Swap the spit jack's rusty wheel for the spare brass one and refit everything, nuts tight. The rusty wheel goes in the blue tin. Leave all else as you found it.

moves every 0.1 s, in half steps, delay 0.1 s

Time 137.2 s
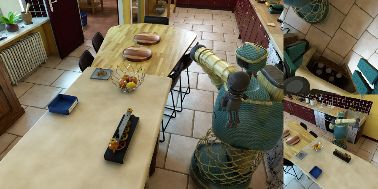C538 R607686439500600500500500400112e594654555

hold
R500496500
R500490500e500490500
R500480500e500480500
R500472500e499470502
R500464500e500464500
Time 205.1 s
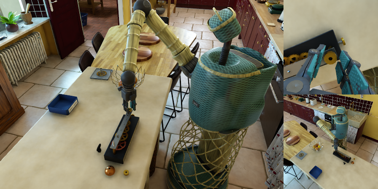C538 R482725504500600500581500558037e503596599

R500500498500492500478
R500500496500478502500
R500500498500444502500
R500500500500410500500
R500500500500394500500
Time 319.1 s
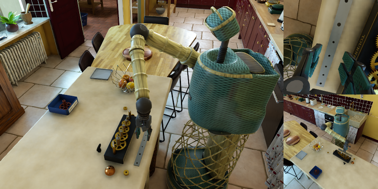C538 R504743461500600500404500527052e497626564

R498562500
R500552502e493518479
R502536500e497510484
R500520500
hold
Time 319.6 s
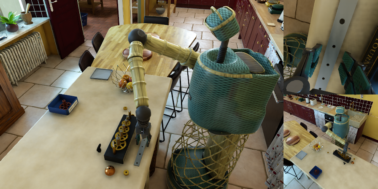C538 R504756461501600500404501526052e495631560

hold
hold
R502498500500500502460
R502500500500500502460
R502500498500500500460
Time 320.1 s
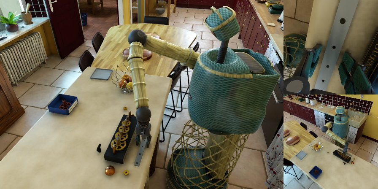C538 R504756461500600500404500526048e495630560

R502500500500500498462
R500500500500500500500
hold
R500494500
R500470500
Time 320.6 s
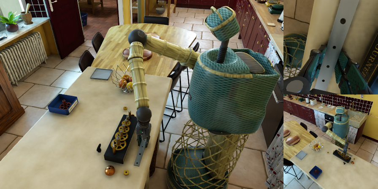C538 R504756461500600500404500526032e495631560

R498438502
R488412503
R475398508
R457398511
R443408514
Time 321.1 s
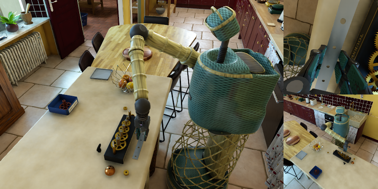C538 R500736462500600500403500526032e499622570

R431418517
R423424519
R420430521
R425436519
R441468514
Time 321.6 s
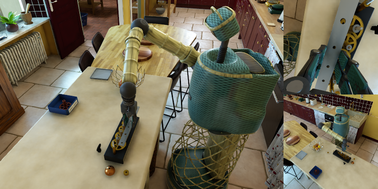C538 R480715467500600500403501526032e499620581

R461498509
R482510503
R496502500
hold
hold
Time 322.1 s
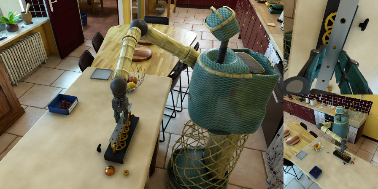C538 R472714469500600500404500526032e498622581

hold
hold
R500508500
R500518500
R500520500
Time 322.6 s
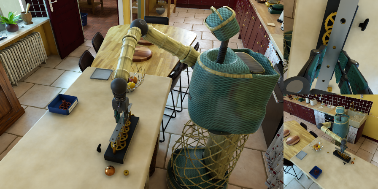C538 R472716469500600500404500526032e497623581

R500514500
R502506500
hold
hold
hold
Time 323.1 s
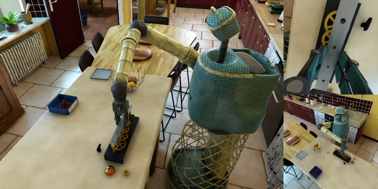C538 R472719469500600500404500526032e497624581

R500522500
R500546500e493514489
R500546500
R500530500
R500514502
